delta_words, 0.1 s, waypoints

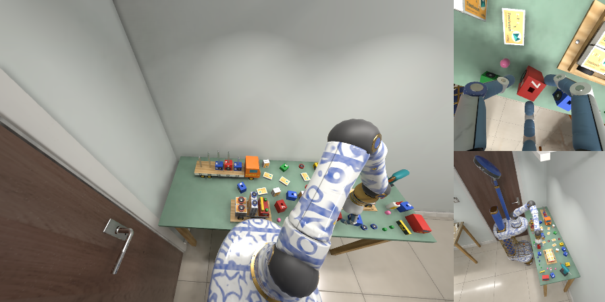R 527 736 256, 1 100 0, 97 -1 -23, 57, tips 0 -36 147, 32 18 147, -32 19 147. Base. Camera 799, 0 75 66, 100 0 0

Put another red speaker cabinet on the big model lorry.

R down 7 ccw 1 close 23t500512500i489494500m511494500 B500501500
